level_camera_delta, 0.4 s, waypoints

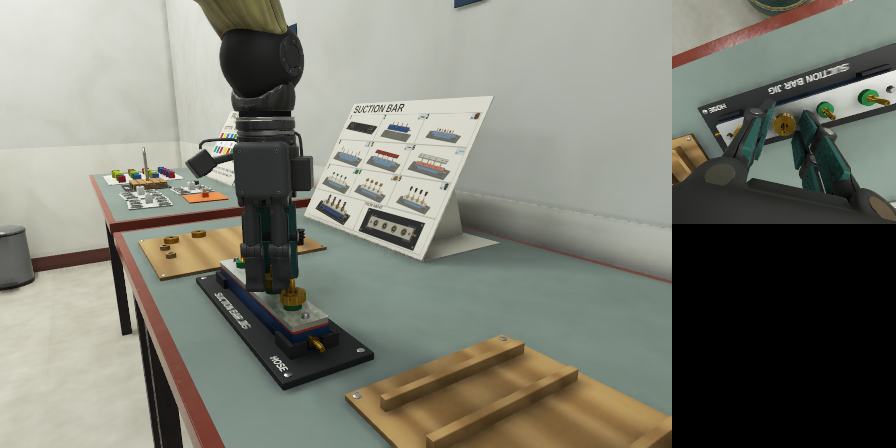R -77 173 491, -1 100 -1, 7 1 100, 34. Camera 1019, -1 24 97, 100 2 0

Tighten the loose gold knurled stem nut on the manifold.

R499499500501399501500
